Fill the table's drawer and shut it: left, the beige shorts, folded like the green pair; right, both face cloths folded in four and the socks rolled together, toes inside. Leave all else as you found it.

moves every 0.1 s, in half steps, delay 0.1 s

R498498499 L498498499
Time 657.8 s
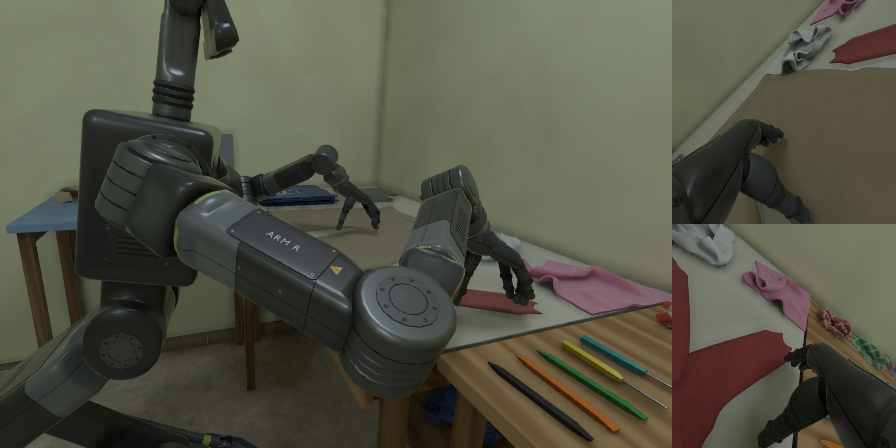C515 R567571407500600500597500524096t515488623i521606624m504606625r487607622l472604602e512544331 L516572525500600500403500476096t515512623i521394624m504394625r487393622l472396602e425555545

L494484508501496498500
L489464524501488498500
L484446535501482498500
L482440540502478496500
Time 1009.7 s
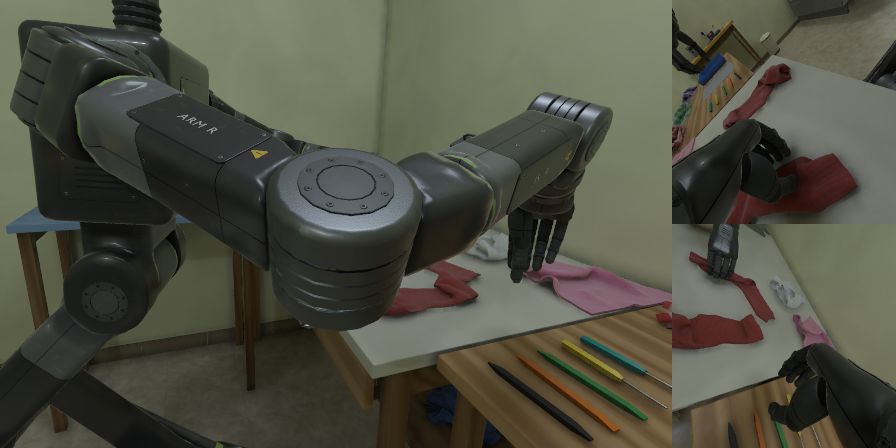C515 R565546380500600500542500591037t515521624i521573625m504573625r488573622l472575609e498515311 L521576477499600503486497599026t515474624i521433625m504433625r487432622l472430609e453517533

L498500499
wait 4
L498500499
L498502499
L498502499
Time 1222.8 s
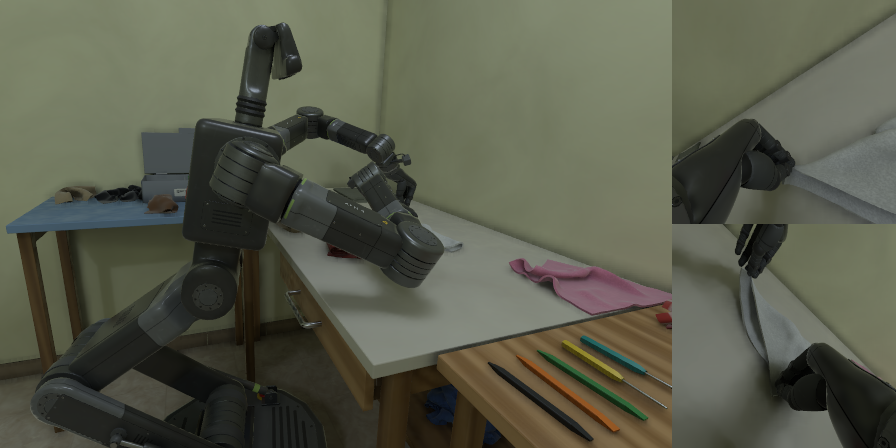C515 R544577506510599506584488553000t514549622i519555626m504546625r488547622l472549609e533555415 L557565563500600500416500446000t514456623i521451625m504452624r487453622l472451610e474499596

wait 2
R503486497498500504500
R509472495495500506500
R512462497495502506500
R510462498495500506500
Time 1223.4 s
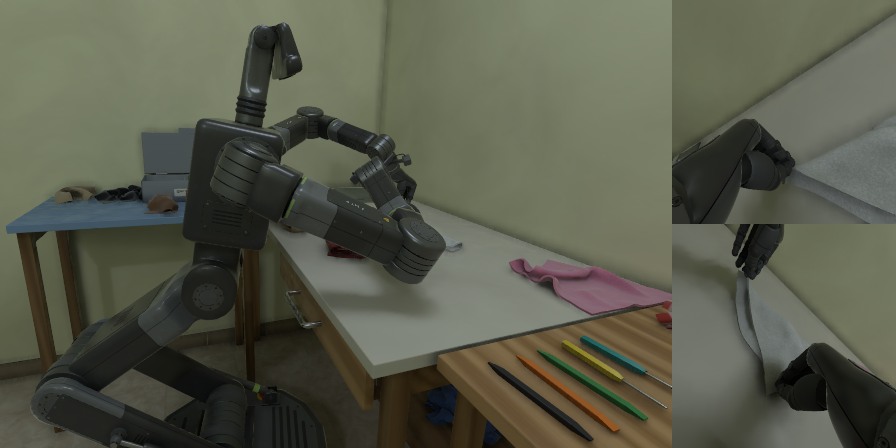C515 R545574505507600504584492553000t514549622i519555626m504545624r488547622l472549609e534553415 L557565563500600500416500446000t514455623i521451625m504452625r487453622l472451610e474499596

R509460500497500507500
R507460499497500507500
R510462498495500506500t501504499i501491497m500501500r500502500l500501500e514458508
R508466497496500505500m500502500r500504500l500504500e515448500
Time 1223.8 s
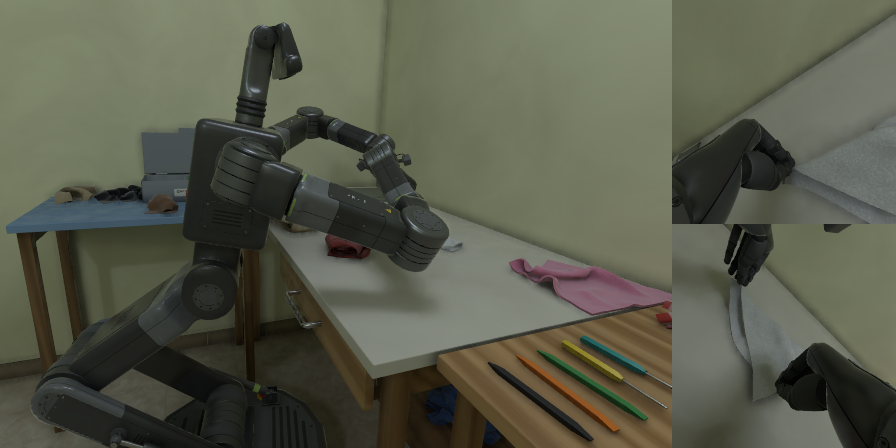C515 R547566505502600501585498553000t514549622i519555626m504545624r488547622l472549609e536548418 L557565563500600500416500446000t514455623i521451625m504452625r487453622l472451610e474499596

R505476498t501504498r500503500e512462499
Rt501506497i500490496m501501499
R499498497t502511495i499488495m501499498
Rt503520490i498483493m501497498
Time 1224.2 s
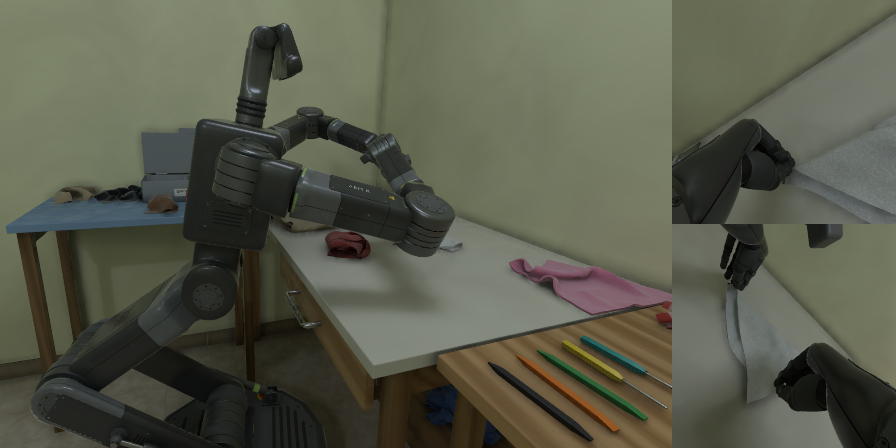C515 R548562505500600500585500553000t515548623i522555626m504547624r488551622l472553609e538541418 L557565563500600500416500446000t514455623i521451625m504452625r487453622l472451610e474499596

Rt504526486i498479491m500495497
hold
R496502500501504498500t503521489i500480492m500497498r500502500l500501500
R491506505502508495500t502504496i501494497m500506500r500508500l499507500
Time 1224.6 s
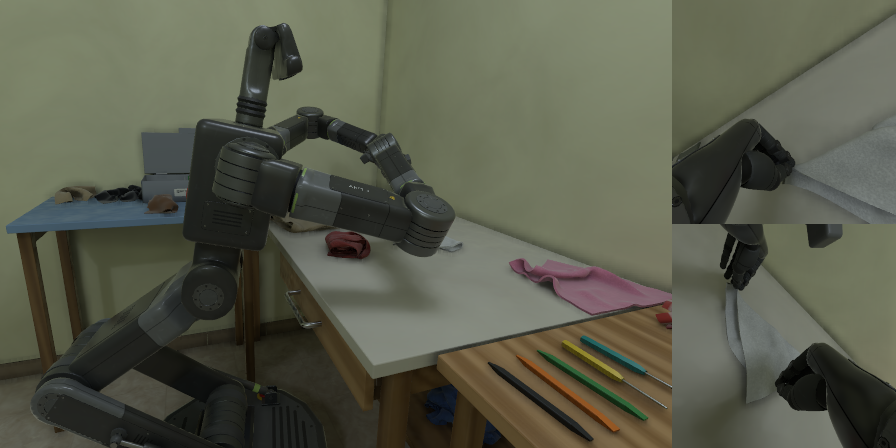C515 R548562505500600500585500553000t514550622i519556627m504547624r488551622l472553609e538541418 L557565563500600500416500446000t514455623i521451625m504452625r487453622l472451610e474499596

R486510507503512493500t501483502i502507500m499515502r500513500l500512500
R486510507506512492500t501478503i502510499m500518503r500510500l500513500
R488512508507512490500t500479503i501509499m500513501r500509500
R489514506505512489500m501507500l501505500
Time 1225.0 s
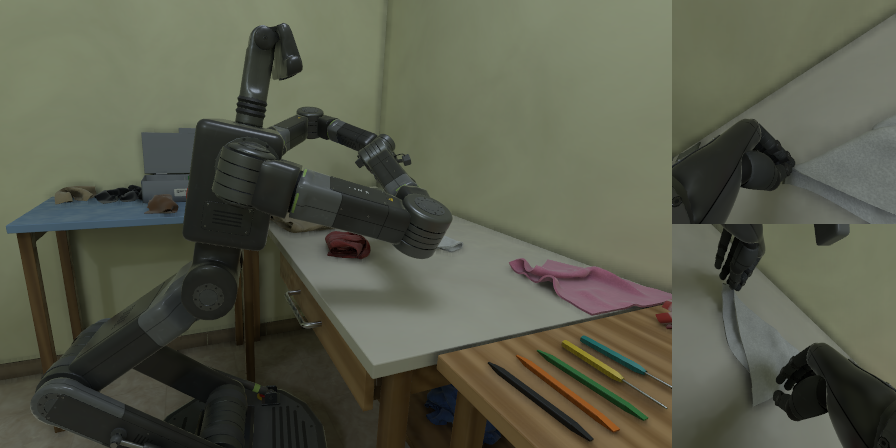C515 R546565507505600503589494546015t515534624i520564626m503563626r488563622l472566609e537542420 L557565563500600500416500446000t514455623i521451625m504452625r487453622l472451610e474499596

R489514506505512489500
R489514504504512491500
R491514505504512491500
R492514503504512491500
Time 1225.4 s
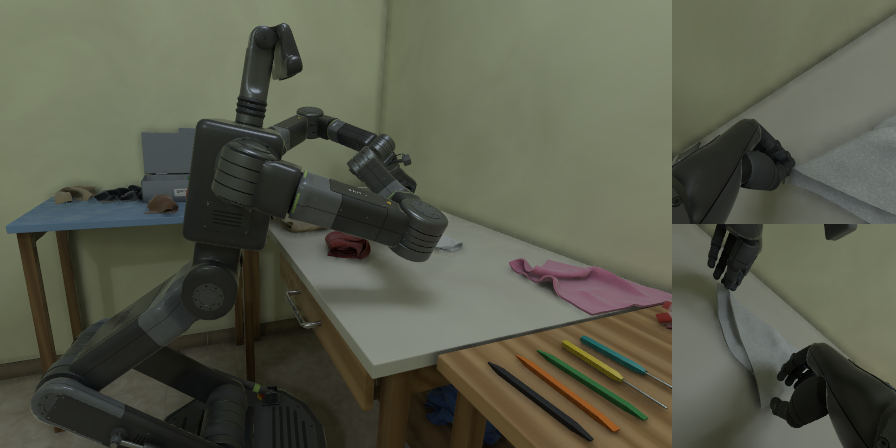C515 R545568509513599505592486538025t515527624i521567625m504567625r488567622l473569609e536545423 L557565563500600500416500446000t514455623i521451625m504452625r487453622l472451610e474499596

R495514502503510493500
R497514501
R497516501501502498500
R497518501
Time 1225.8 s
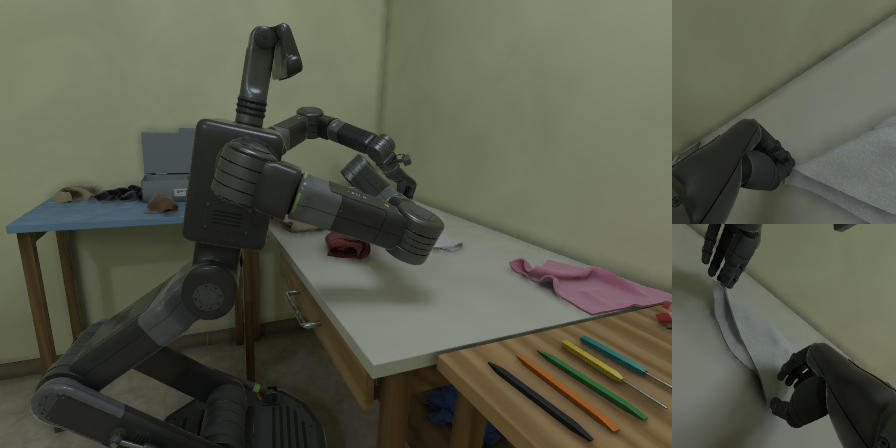C515 R544571510517598506593482532025t515527624i521567625m504567625r488567622l473569609e536547425 L557565563500600500416500446000t514455623i521451625m504452625r487453622l472451610e474499596

R497518501
R497516501
R498514499
hold
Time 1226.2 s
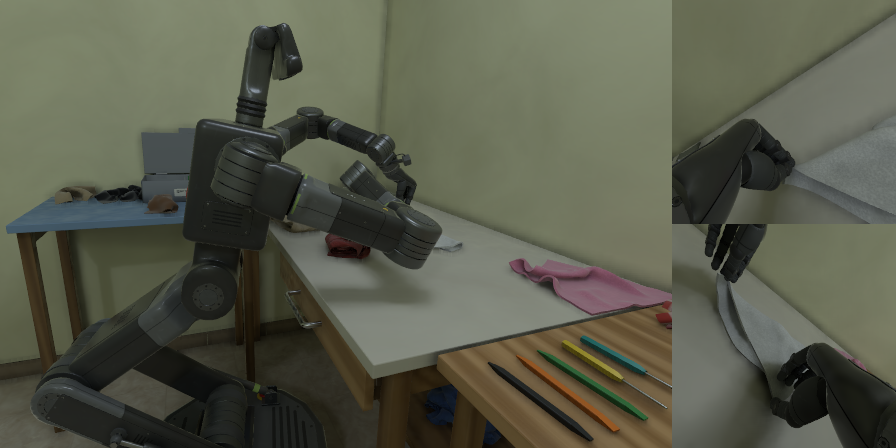C515 R544575510518598506593481532025t515527624i521567625m504567625r488567622l473569609e535550425 L557565563500600500416500446000t514455623i521451625m504452625r487453622l472451610e474499596

hold
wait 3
R499500497
hold
hold
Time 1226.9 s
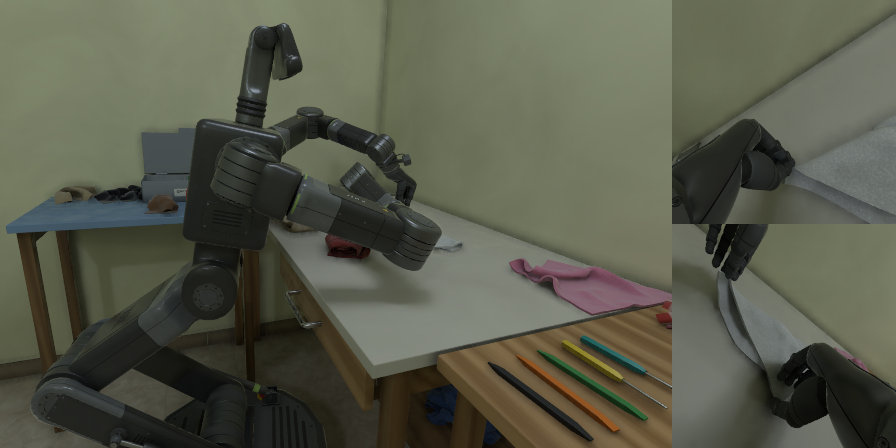C515 R544576510518598506593481532025t515527624i521567625m504567625r488567622l473569609e534550425 L557565563500600500416500446000t514455623i521451625m504452625r487453622l472451610e474499596

hold
hold
R499500497m500499500
hold
hold
R498500499
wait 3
R499502497
hold
hold
R499502497
Ri500499501
Rt499499501
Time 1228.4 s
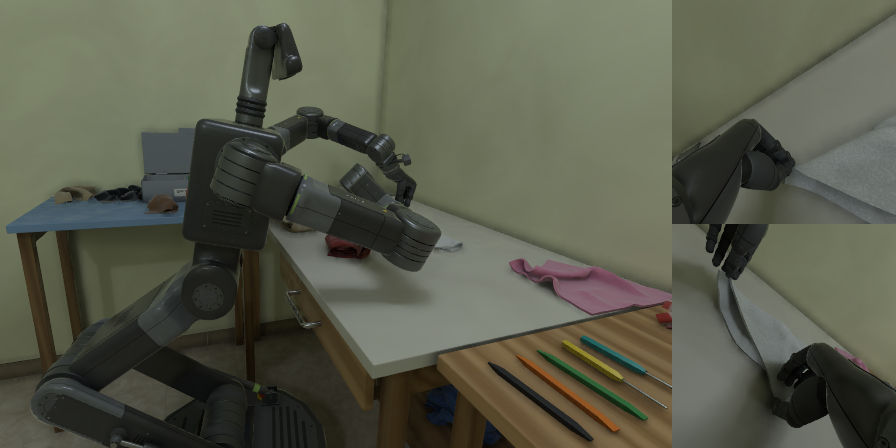C515 R544577510518598506593481532024t515527624i521567625m504567625r488567622l473569609e534551424 L557565563500600500416500446000t514455623i521451625m504452625r487453622l472451610e474499596

hold
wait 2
Rt500503500i500494499m500497500r500497500l500497500
Rt500505500i500492499m500495500r500495500l500495500
R499504497t500506500i500492499m500495500r500495500
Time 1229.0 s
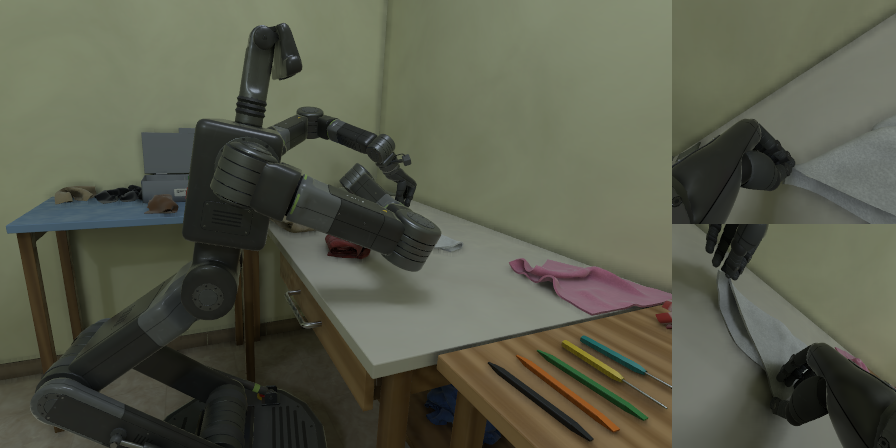C515 R544577510518598506593481532021t515529625i521564626m504565625r488565622l473567609e534551424 L557565563500600500416500446000t514455623i521451625m504452625r487453622l472451610e474499596

R496504498t500505500i500493500m500495500r500495500l500495500
R493504497t500505500i500493500m500495500r500495500l500495500
R491504496t500506500i500492499m500495500r500495500l500495500
Rt500506500i500496499m500495500r500494500l500495500
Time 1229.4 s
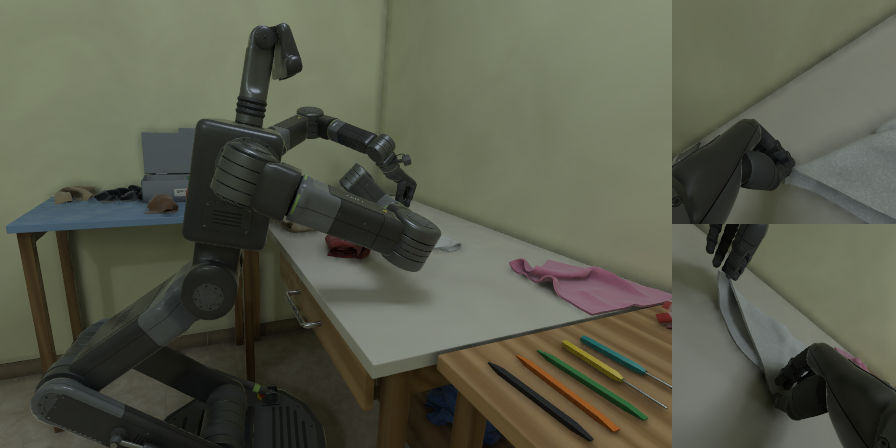C515 R544577510518598507593481532009t515535625i521558627m504559626r488559622l473561609e534551424 L557565563500600500416500446000t514455623i521451625m504452625r487453622l472451610e474499596

R494506495t500506500m500495500r500494500l500495500
R492506494t499507500m500494500r500494500l500495500
R492506494t499507499m500494499r500494500l500494500
R494508495t499507499m500498499r500495500l500494500
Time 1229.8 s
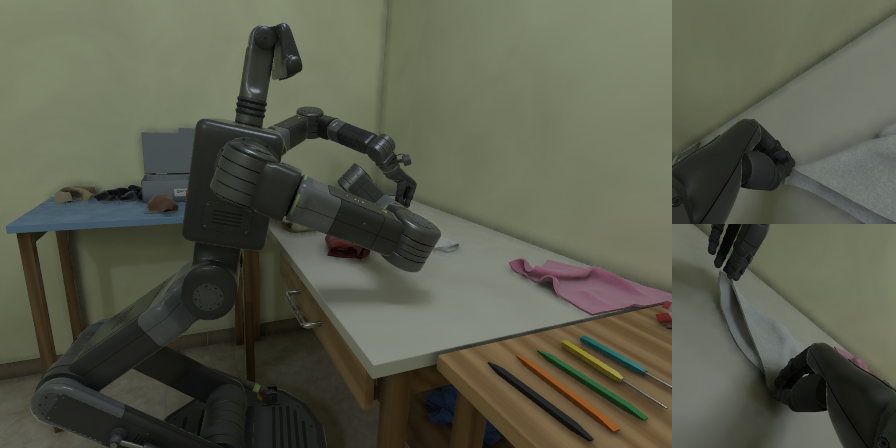C515 R543576510518598507593480532000t515542625i521557626m504555627r488551622l472554609e534551424 L557565563500600500416500446000t514455623i521451625m504452625r487453622l472451610e474499596

R494508495t501512495i499491497m500495497
R492508494t502523489i499485494m501491496
Rt504532483i498478491m501487494
Rt504528486
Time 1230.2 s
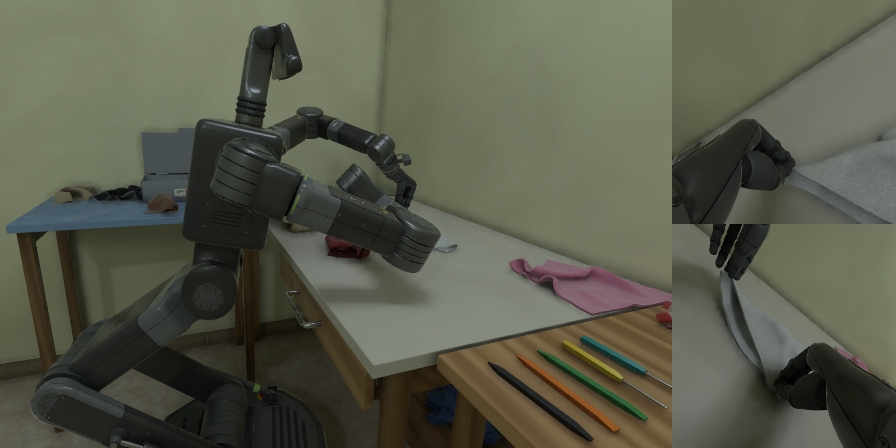C515 R542577509518598507593480532000t515550622i522555626m504554626r488547622l472549609e534551424 L557565563500600500416500446000t514455623i521451625m504452624r487453622l472451610e474499596

hold
Ri496482492
hold
Ri496482492m501490496
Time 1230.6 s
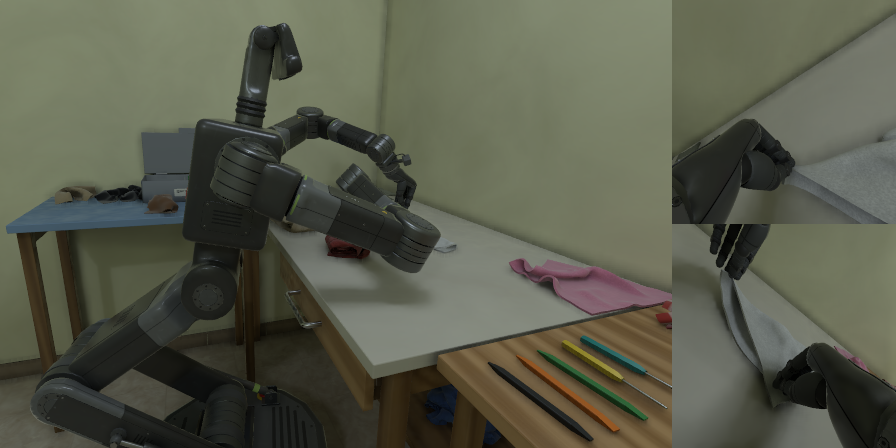C515 R542577509518598507593480532000t514555621i522553626m504552625r488547622l472549609e534551424 L557565563500600500416500446000t514455623i521451625m504452624r487453622l472451610e474499596

hold
hold
hold
Rm500490495
hold
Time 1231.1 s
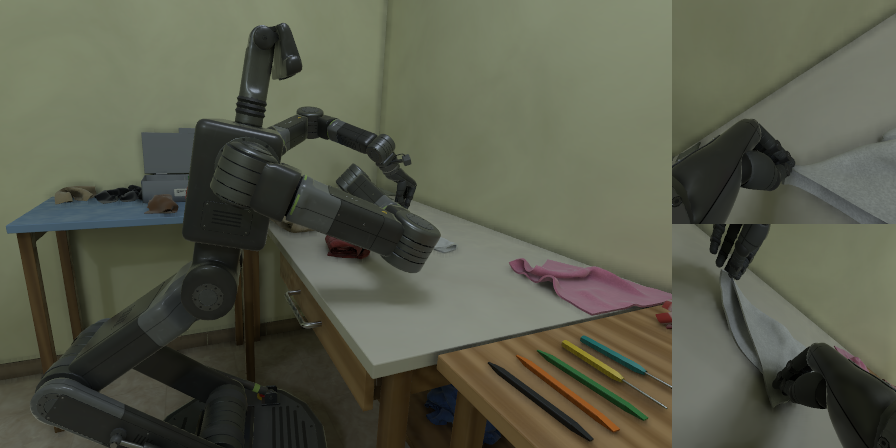C515 R542577509518598507593481532000t515555621i523552626m505551625r488547622l472549609e534551424 L557565563500600500416500446000t514455623i521451625m504452624r487453622l472451610e474499596

hold
Ri496482492
R497504497498500504500t504518490i496485493m501493496r500501500l500501500
R496498498497500507500t502499499i498496497m501502499r500507500l499505500
R497494497496500509500t503482503i500510500m501510501r499517500l499516501
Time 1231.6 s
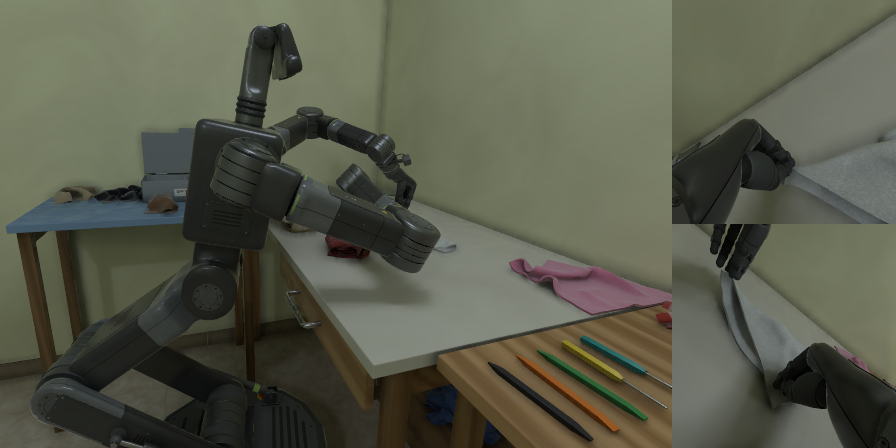C515 R542577510518598507593481532000t513556621i521552626m503551625r488548622l472549609e534551425 L557565563500600500416500446000t514455623i521451625m504452624r487453622l472451610e474499596

R497492497496500509500t503471504i501515500m501514501r500519500l500518500
R495492496497500507500i500516501m500512501r500513500
R495492498498500505500i500515500m500510501l501506499
R493496497t500491501i500505500m501505500l501503500e502492501
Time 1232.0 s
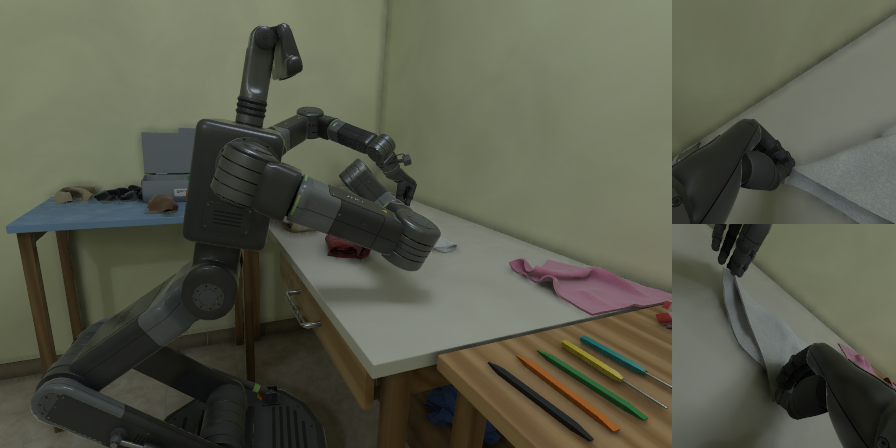C515 R541576509512599504594488532015t515534624i521565625m503563625r487567622l472567610e534551426 L557565563500600500416500446000t514455623i521451625m504452625r487453622l472451610e474499596

R493498497500500504500t500497500i500499500m501503500e505486498
R494498495500500504500l500501500e506482496
R494498495498500504500e505484498
R493496497498500504500e504482500
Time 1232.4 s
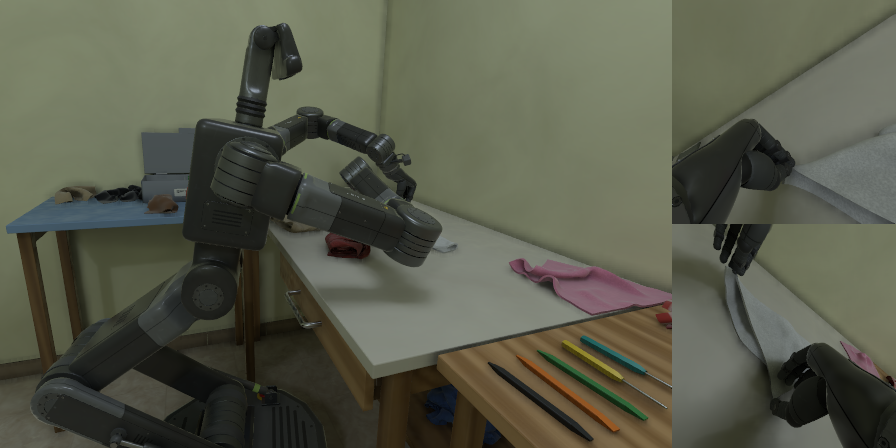C515 R540576509508600503594491532027t515526625i521568625m504568625r487568622l473570610e535548425 L557565563500600500416500446000t514455623i521451625m504452625r487453622l472451610e474499596

R493498497498500504500e506482501
R495498498498500504500e504486500
Re503494499
R498498499503500499500
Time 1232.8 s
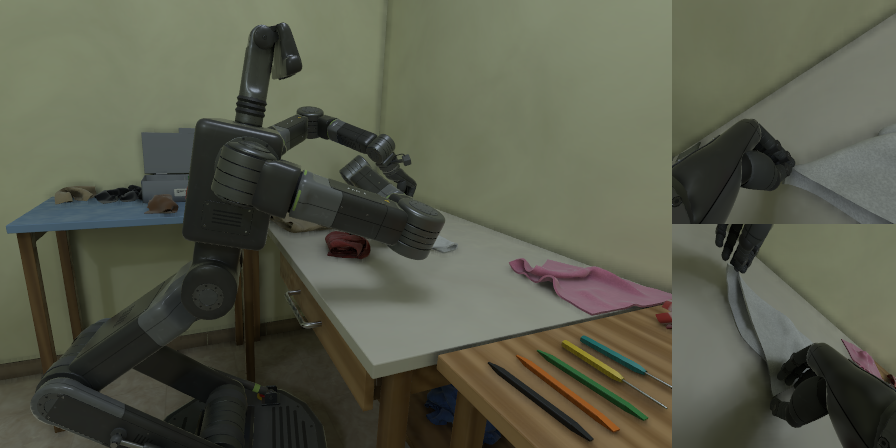C515 R539575508506600502594494533027t515526624i521568625m504568625r487568622l472570609e536545425 L557565563500600500416500446000t514455623i521451625m504452625r487453622l472451610e474499596

R496500498502500495500e503490497
R497502497503500493500e504488495
R497504497502500490500e503494497
R499508497502500490500
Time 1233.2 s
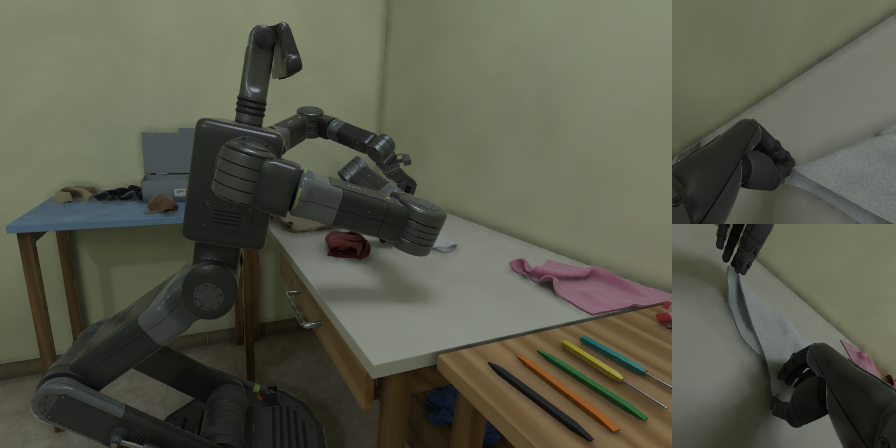C515 R538576508509600503594491533027t515526624i521568625m504568625r487568622l472570609e537543425 L557565563500600500416500446000t514455623i521451625m504452625r487453622l472451610e474498596

R496510498504500491500
R496508498503500493500
hold
Rt501498500
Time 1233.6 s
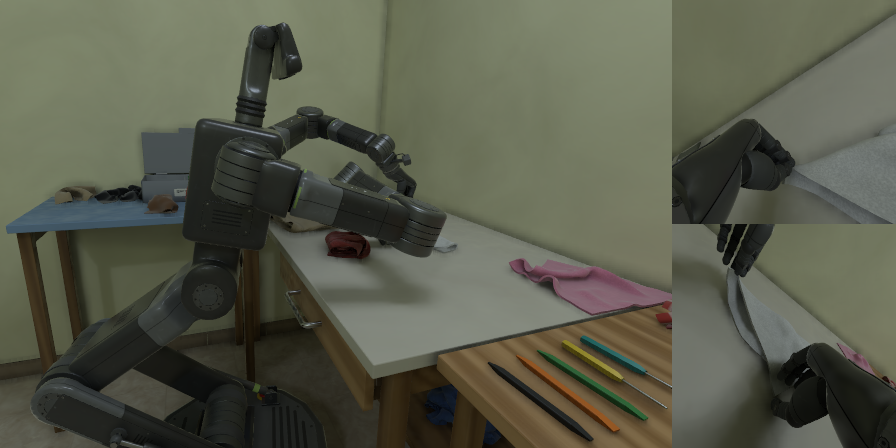C515 R538577509515599506593484532026t514527624i521568625m504568625r487568622l472570609e537544424 L557565563500600500416500446000t514455623i521451625m504452625r487453622l472451610e474499596

hold
hold
R503506497502500496500t501500501i500498500m500499500r500496500l500496500
R505508498501500494500t501506499i500496499m500498499r500495500l500495500
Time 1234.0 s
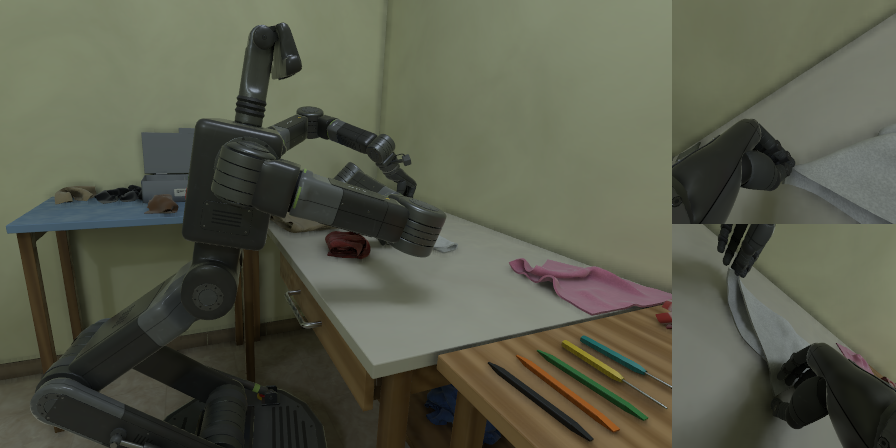C515 R538577509515599506593484532026t514527624i521568625m504568625r487568622l472570609e537544424 L557565563500600500416500446000t514455623i521451625m504452625r487453622l472451610e474499596

R506508496501500492500t502518495i500491497m500495498
R508510497501502492500t504529490i499486496m500492498r500497500l500497500
R505504498t503525490i499487496m500493498
Rt502514494i499490497m500495499r500497500l500497500
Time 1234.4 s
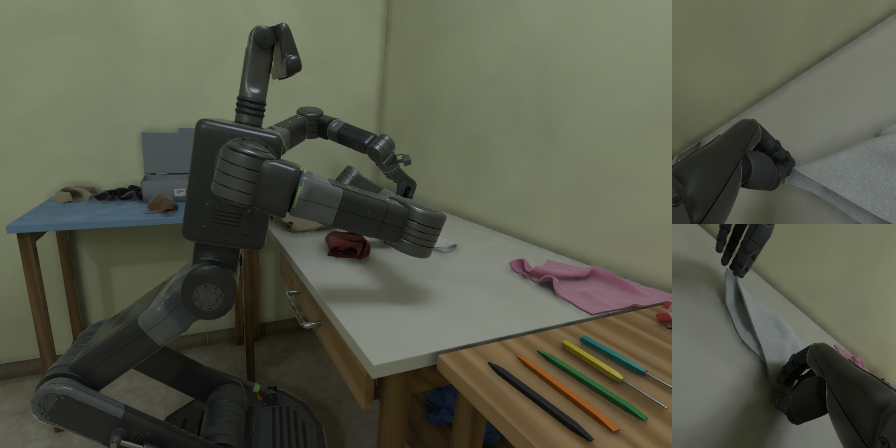C515 R540578509520598507592479532003t516543619i521559623m504563623r487563622l472565609e537544424 L557565563500600500416500446000t514455623i521451625m504452625r487453622l472451610e474499596

Rt500503500i500494499r500496500l500496500
Rt500497503i500496500m500499501l500496500
Rt500493504i500497500r500497500l500496500
Rt500492504i500498500m500500502r500497500l500497500
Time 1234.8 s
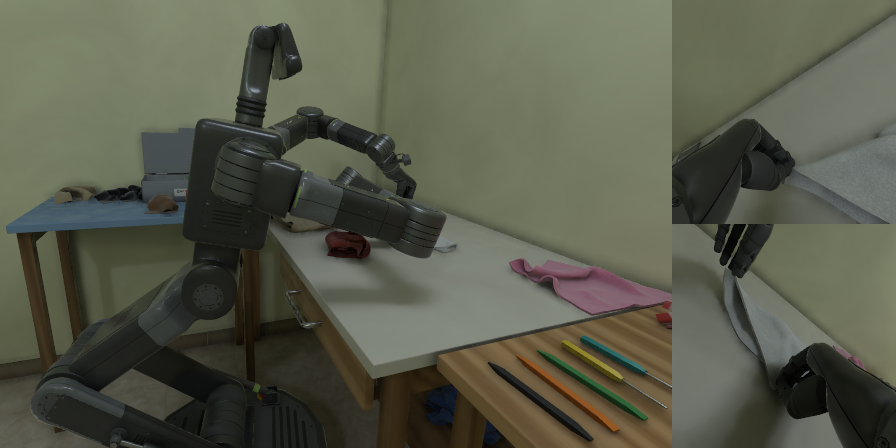C515 R540578509521598507592478532000t516550618i521557624m504558623r487559622l472561609e536544424 L557565563500600500416500446000t514455623i521451625m504452625r487453622l472451610e474499596

Rt500492503i500499500r500497500l500497500
R499500497501500498500t500494503
R498500499502498496500t500496502r500498500
R500498500503498493500t500497501
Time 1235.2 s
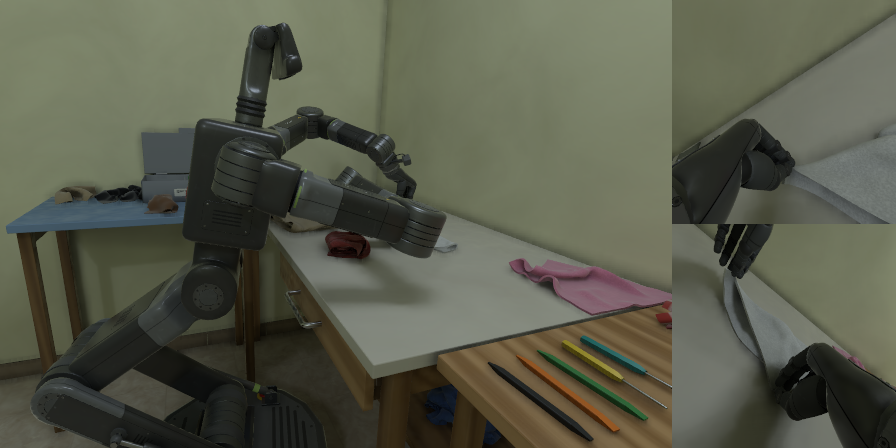C515 R540578509521597507592478532001t516541622i521556624m504558624r487555622l472557609e536544424 L557565563500600500416500446000t514455623i521451625m504452625r487453622l472451610e474499596

R500496500504500491500t500497501i500501500l501499500
R501496498503500493500t500497501i500501501
Rt500497501l500499500
R501498498t500497501i500501501
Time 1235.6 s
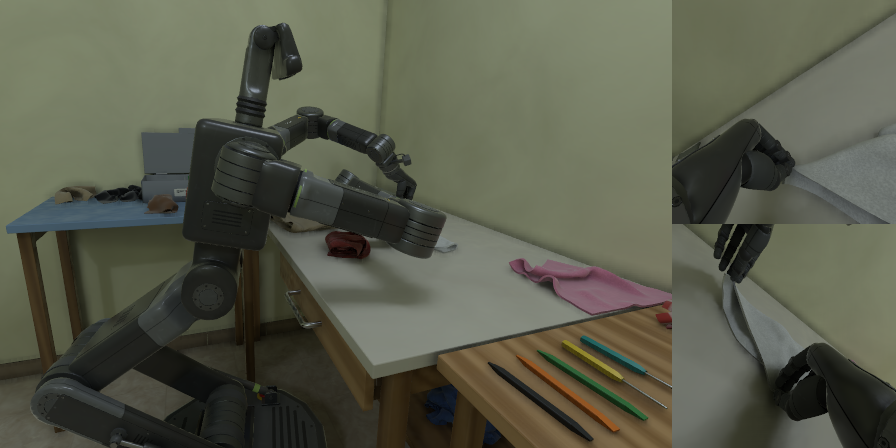C515 R540577509526596509591472532004t515539623i521557624m504558625r487554622l473556609e536545424 L557565563500600500416500446000t514455623i521451625m504452625r487453622l472451610e474499596

Rr500499500
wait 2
R498500499502500495500t500501500i500499499m500499500
R500500500503500488500t501510497i500494498m500497499
R500500500504500486500t502521492i500489496m500494498
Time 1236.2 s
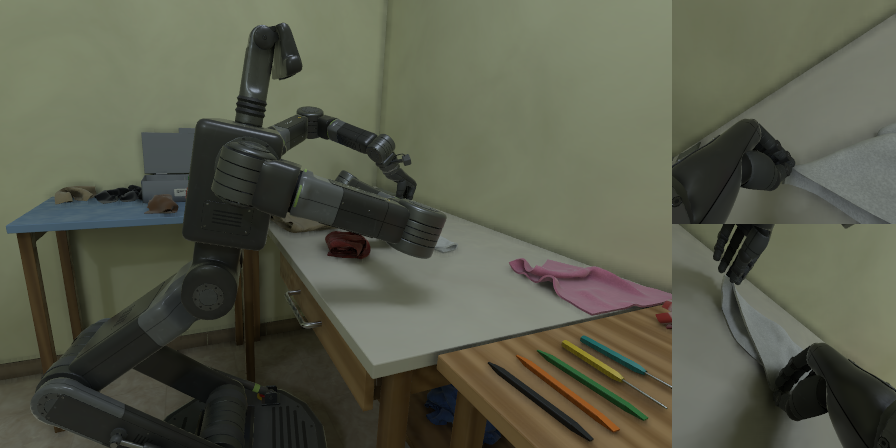C515 R541577509529595510590469531004t516538623i521557625m504558625r487553622l472555609e536545424 L557565563500600500416500446000t514455623i521451625m504452625r487453622l472451610e474499596

R500500500504500486500t503526487i499486494m501492497l500499500
Ri499485494r500499500
R497498497502500496500i499486494l500498500
Rt504517491i499485494m500496498r500498500
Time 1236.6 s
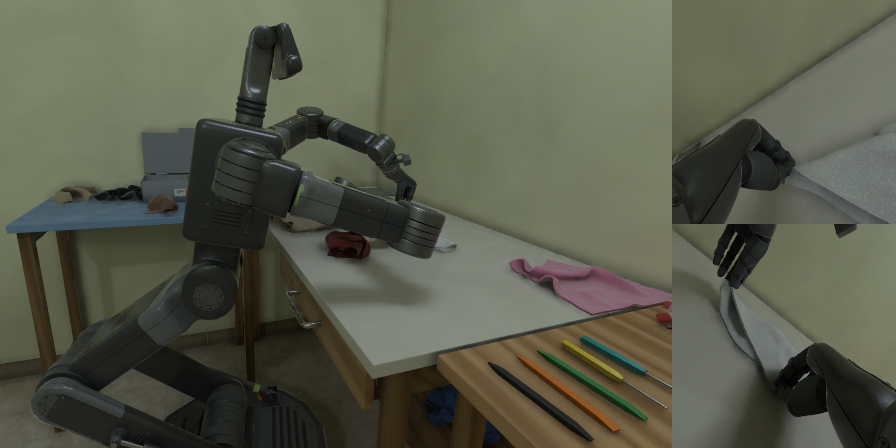C515 R541577509536593512587462531000t515550619i522555624m505553623r487553622l472555609e536545424 L557565563500600500416500446000t514455623i521451625m504452625r487453622l472451610e474499596

R499498497m500495498
hold
Ri498485493
Rt504517491m500495498l500499500
hold
Ri497485494r500499500
Rt503517491
R499496497t503518491
R503486499498498504500m500495498l501499500
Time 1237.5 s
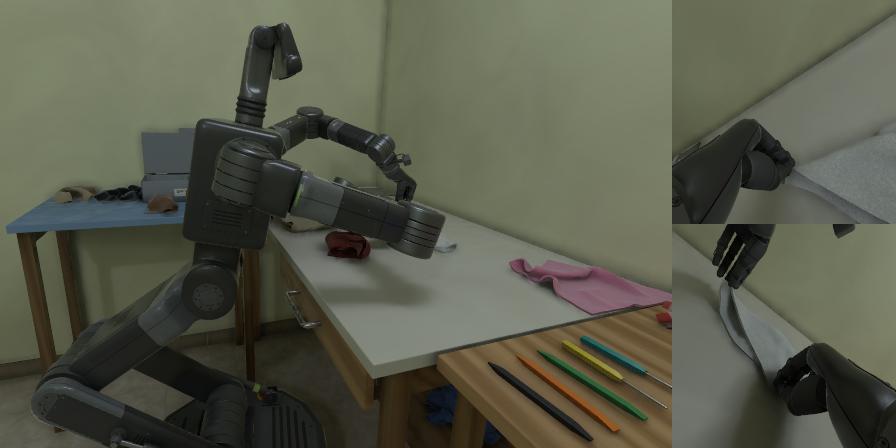C515 R541577509536593512587462531000t515550620i524553625m504552623r487550622l472552609e536545424 L557565563500600500416500446000t514455623i521451625m504452625r487453622l472451610e474499596

R505474498496498509500i496485493r500499500e506478496
R508468497497496512500t504518490m501494497e508474493
R508466497497496512500i497484493l500499500
R506468496495494511500
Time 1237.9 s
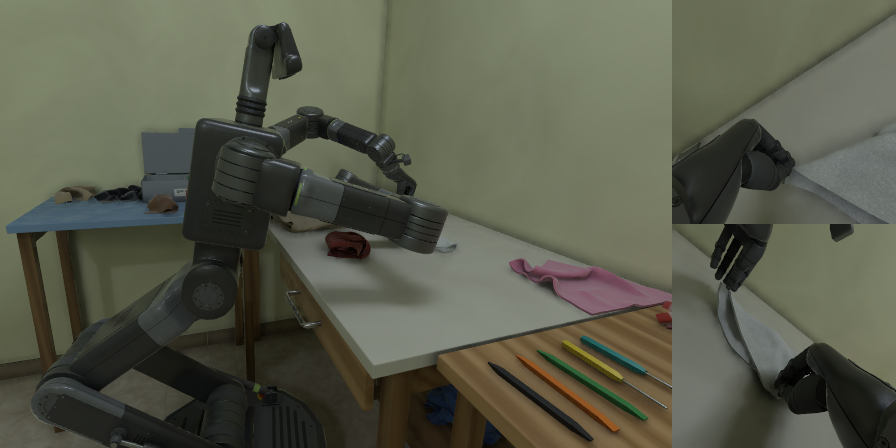C515 R542573509531594511589467533000t514551620i520554625m504552624r487550622l473551609e537542423 L557565563500600500416500446000t514455623i521451625m504452625r487453622l472451610e474498596

R506466496495494511500
R506466496497496512500
R507468499497496512500
R505480498
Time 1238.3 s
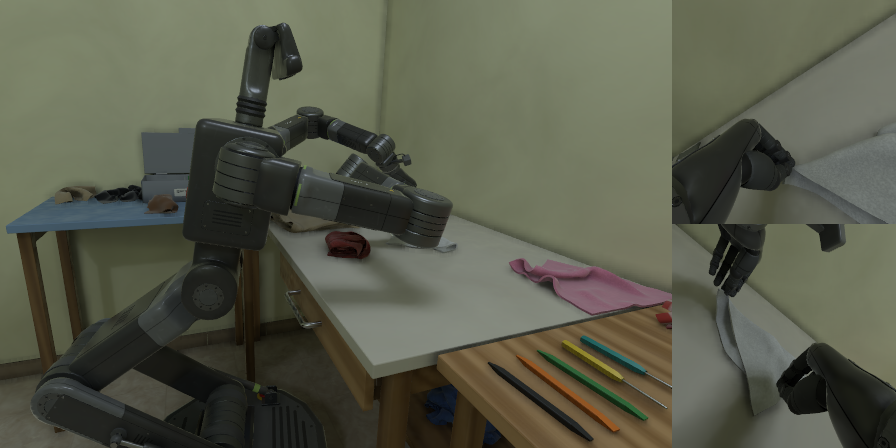C515 R543567509523597509590476537000t514550620i517556626m504552624r487549622l472551609e538538422 L557565563500600500416500446000t514455623i521451625m504452625r487453622l472451610e474499596

R501492498
Rr500502500l500502500
hold
R498498499499490502500t504513493i503484493m500497498r500504500l499504500
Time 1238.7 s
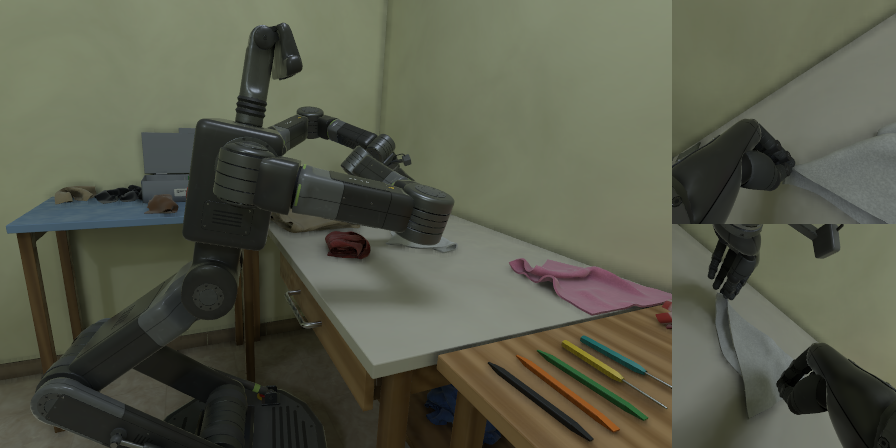C515 R544565509519598508590479538000t514551620i517556626m504552624r487550622l473552609e539537421 L557565563500600500416500446000t514455623i521451625m504452625r487453622l472451610e474499596

R498498499497476503500t502495501i503497498m500506501r500510500l499508500
R498496499497466503500t501478504i501509500m500511501r500515500l499515500
R496496500497464503500t501474504i500511500m500515501r501510500l501515500
R495496502497464503500i500512501r500509500l501510500
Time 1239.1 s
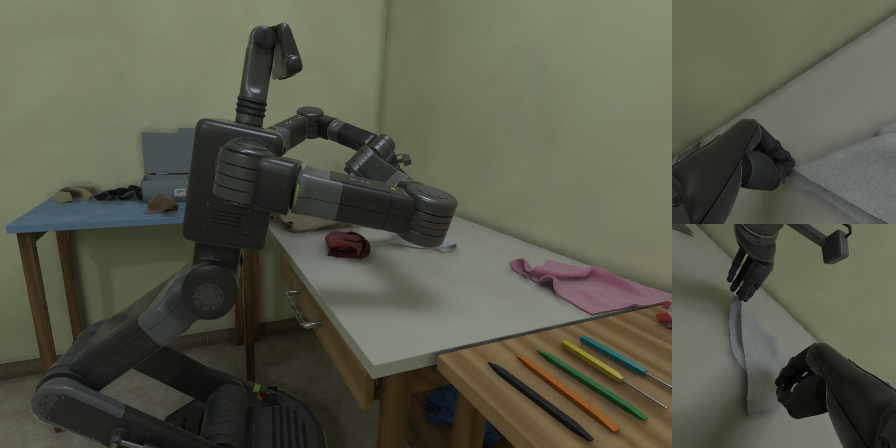C515 R544565509516598509582482554006t515539622i520560625m504560625r487563622l471564610e539536418 L557565563500600500416500446000t514455623i521451625m504452625r487453622l472451610e474499596

R497498503497464503500t500491501l501505500
R497496503497464503500i500503500
R497496501497464503500e500488476
R497496501497464503500
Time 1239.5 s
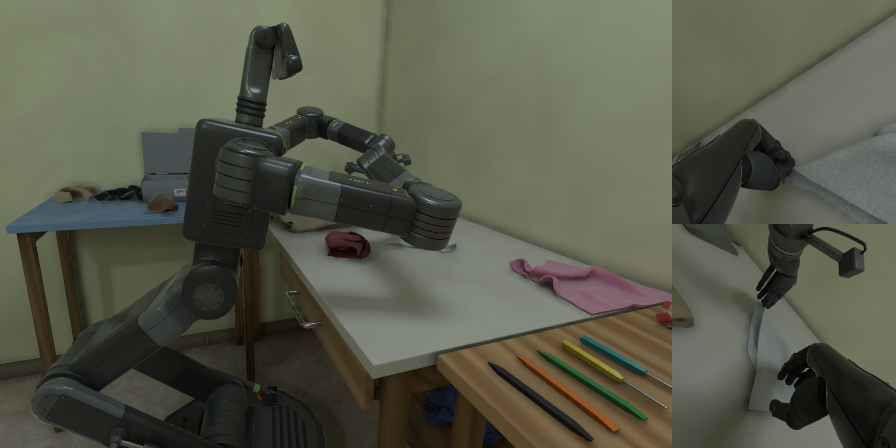C515 R543565510512599509566485574029t515524624i521568626m504568625r487569622l473571610e539536412 L557565563500600500416500446000t514455623i521451625m504452625r487453622l472451610e474499596

R497498501497464503500
R496500500494464504500
R497498501494464504500
R497498501496464505500
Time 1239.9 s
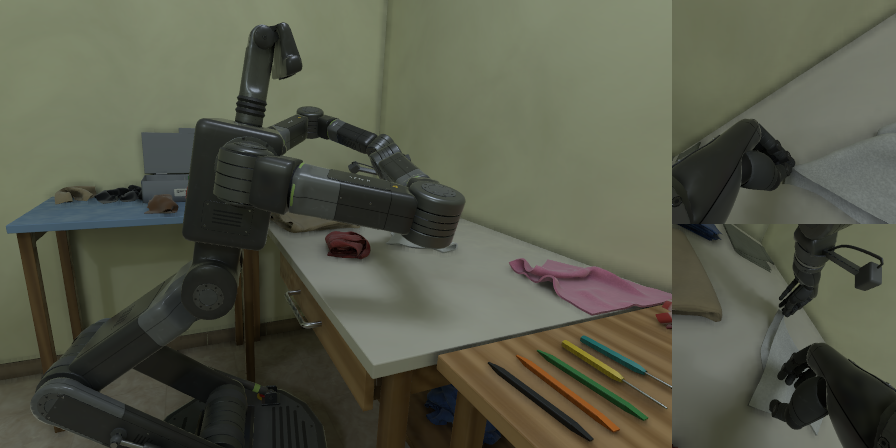C515 R542565511507599508545490589029t515524624i521569625m504568625r487569622l473571610e539534408 L557565563500600500416500446000t514455623i521451625m504452625r487453622l472451610e474499596

R497498501497464503500
R497498501497464503500
R497496503497464503500
R495496502497464503500
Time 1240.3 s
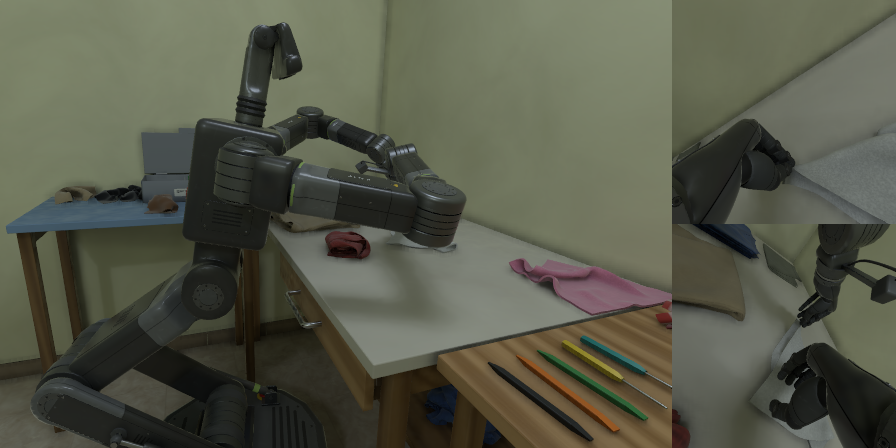C515 R542565511503600506521494598029t515524624i521569625m504568625r487569622l473571610e539533407 L557565563500600500416500446000t514455623i521451625m504452625r487453622l472451610e474499596

R496496500497464503500
R497498501497466503500
R497500501496466500500
R496500500496466498500
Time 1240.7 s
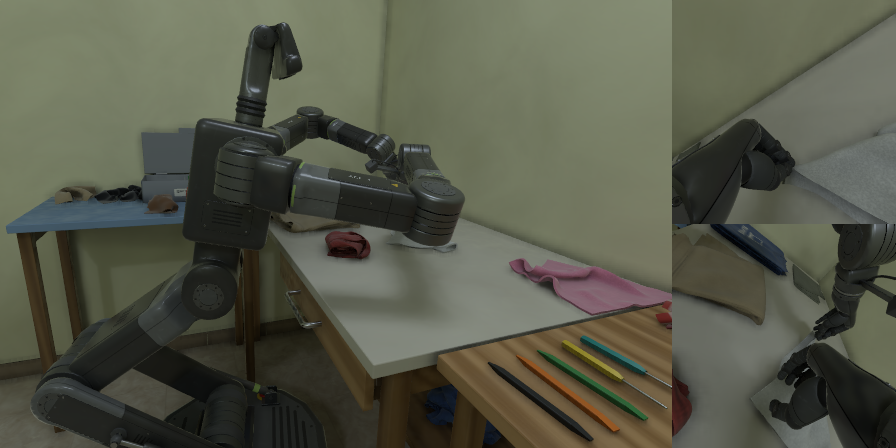C515 R542565512500600504496496600029t515524624i521569625m504568625r487569622l473571610e539533410 L557565563500600500416500446000t514455623i521451625m504452625r487453622l472451610e474498596

R496500500496466498500
R496500500498466499500e501498522
R495502502498466499500
R497502501496466498500
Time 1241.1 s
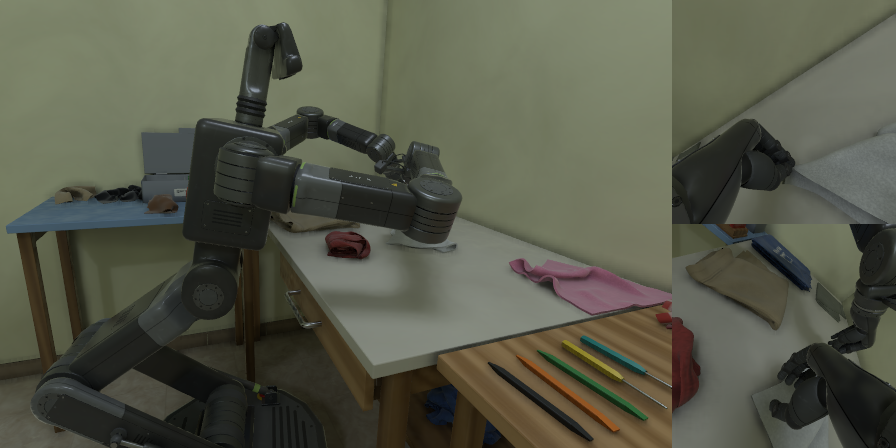C515 R541565513500600501471499596029t515524624i521569625m504568625r487569622l473571610e539533414 L557565563500600500416500446000t514455623i521451625m504452625r487453622l472451610e474498596

R495502502496464498500
R497502501498466499500
R496504500499466497500
R497504501497466497500
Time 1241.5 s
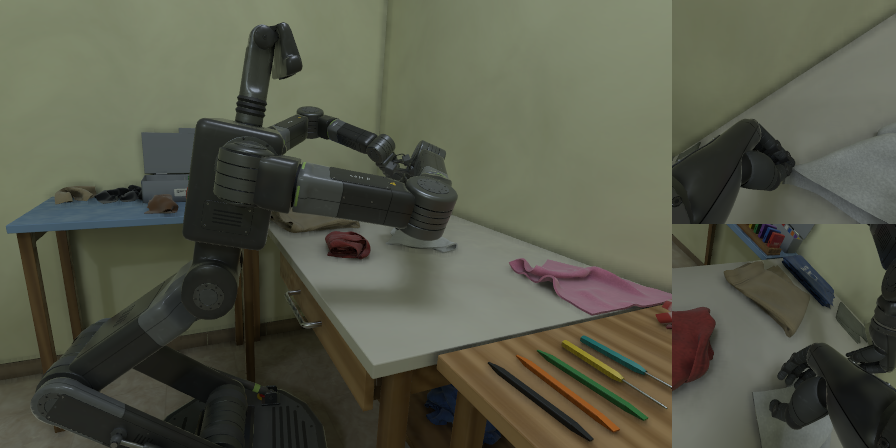C515 R541566513501600500448501586029t515524624i521569625m504568625r487569622l473571610e539534420 L557565563500600500416500446000t514455623i521451625m504452625r487453622l472451610e474498596

R496504500496466498500
R497506501498466499500
R498506499498466499500
R496506498496466498500
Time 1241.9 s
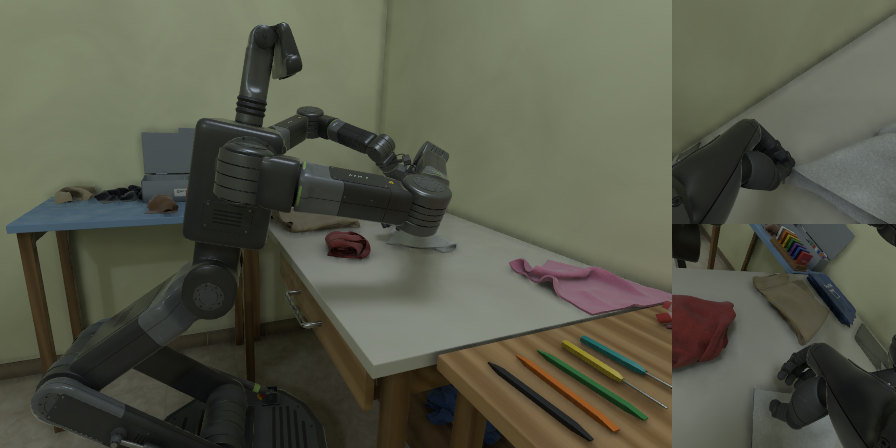C515 R540568514503600499429503570029t515524624i521569625m504568625r487569622l473571610e538534426 L557565563500600500416500446000t514455623i521451625m504452625r487453622l472451610e474498596

R496506498496468498500
R498510499498476499500
R499512497
R499514497e501500503
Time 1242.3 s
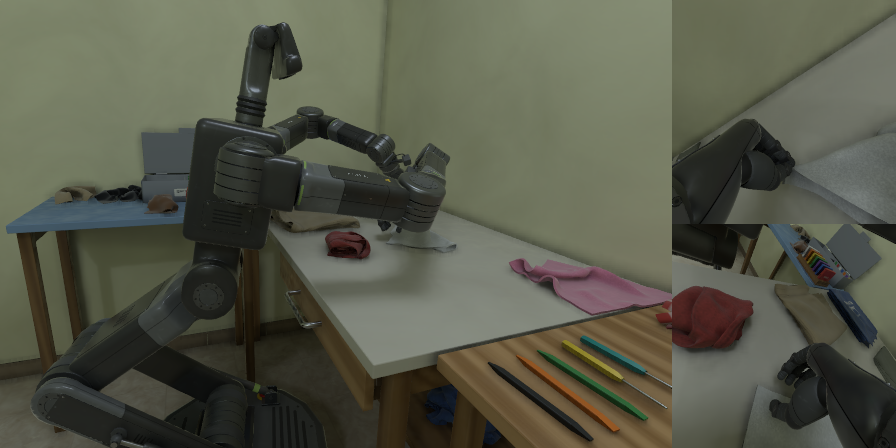C515 R540570514504600497416505554029t515524624i521569625m504568625r487569622l473571610e537534433 L557565563500600500416500446000t514455623i521451625m504452625r487453622l472451610e474498596

R499518497
R499520497
R496522498
R498514499
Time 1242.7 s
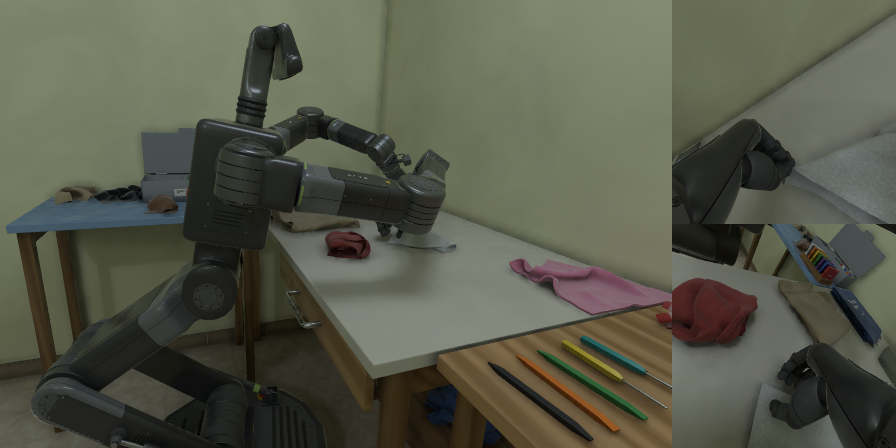C515 R540574514504600497416505554029t515524624i521569625m504568625r487569622l473571610e537535433 L557565563500600500416500446000t514455623i521451625m504452625r487453622l472451610e474499596

R499504497
hold
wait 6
R499500497499500497500
R496502498
